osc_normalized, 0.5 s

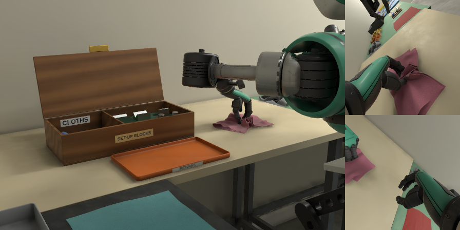R 485 -249 133, 0 1 -100, 100 0 0, 22, tips 15 28 124, 23 66 125, 6 65 125, -10 40 66, -22 39 60. L 541 1 15, 1 -3 -100, -4 100 -3, 5, tips 16 -39 123, 23 -61 125, 6 -58 124, -10 -42 57, -21 -41 52. Base. Camera -514 946 434, 82 -50 -27, -52 -85 -1

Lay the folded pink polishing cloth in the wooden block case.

[0.000, 0.000, 0.000, 0.000, 0.000, 0.000, 0.53, 0.000, 0.000, 0.000, 0.000, 0.000, 0.000, 0.000, 0.000, 0.000, 0.000, 0.000, 0.000, 0.000, 0.000, 0.000, 0.001, -0.003, 0.072, 0.000, 0.000, 0.000, 1.00, 0.000, 0.000, 0.000, 0.000, 0.006, -0.001, 0.000, 0.000, 0.000, 0.001, -0.004, -0.007, -0.003, -0.005, -0.008, 0.000, 0.000, 0.000]
